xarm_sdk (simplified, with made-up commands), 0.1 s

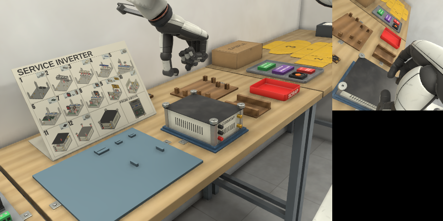R 616 35 209, 0 -3 -100, -16 -99 3, 17, tips 24 39 155, 24 94 157, 9 61 105, -14 57 94, -30 55 85. Base. Camera 58 753 512, 60 -68 -42, -77 -64 -7
arm.set_servo_cartesian([616.1, 35.5, 208.8, 178.1, -0.1, -9.1])
arm.set_gripper_position(105)
arm.move_thumb(23.6, 39.4, 154.6)
arm.move_index(24.5, 93.7, 156.7)
arm.move_middle(9.0, 61.4, 104.9)
arm.move_ring(-13.9, 57.1, 93.7)
arm.move_little(-30.1, 55.3, 84.6)
base.move(0.0, 0.0, 0.0)

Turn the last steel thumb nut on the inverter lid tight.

finish()
